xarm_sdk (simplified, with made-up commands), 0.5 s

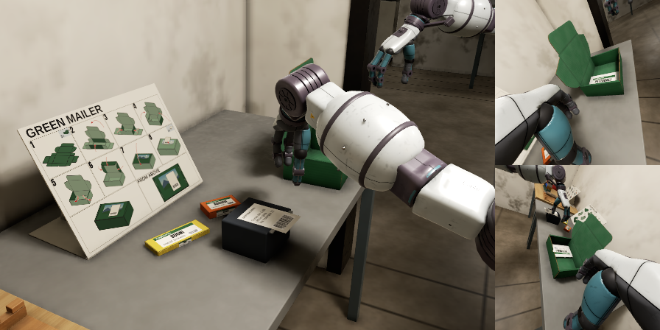R 609 -259 224, 2 -1 -100, 71 71 0, 80, tips 21 8 153, 29 109 155, 6 108 154. L 763 298 129, 1 -1 -100, -57 82 -1, 79, tips 21 -9 153, 30 -107 155, 6 -108 155. Base. Camera 477 1266 596, 34 -84 -42, -93 -38 0
right.set_servo_cartesian([608.6, -259.3, 223.8, 179.9, 1.1, 135.0])
right.set_gripper_position(573)
right.move_thumb(20.9, 7.8, 153.2)
right.move_index(29.4, 108.6, 154.6)
right.move_middle(6.0, 108.3, 154.2)
left.set_servo_cartesian([763.0, 298.4, 129.0, -179.6, 0.0, -145.0])
left.set_gripper_position(562)
left.move_thumb(20.9, -8.5, 153.4)
left.move_index(29.9, -107.5, 154.6)
left.move_middle(5.8, -107.6, 154.6)
base.move(0.0, 0.0, 0.0)

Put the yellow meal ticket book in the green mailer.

right.set_servo_cartesian([608.8, -259.4, 224.0, 179.9, 1.1, 135.0])
right.set_gripper_position(574)
right.move_thumb(21.1, 8.8, 153.1)
right.move_index(29.4, 109.2, 154.6)
right.move_middle(5.9, 108.5, 154.1)
left.set_servo_cartesian([870.0, 404.7, 122.9, -179.7, 0.7, -129.1])
left.set_gripper_position(564)
left.move_thumb(20.9, -8.3, 153.4)
base.move(-0.1, 0.1, 0.0)
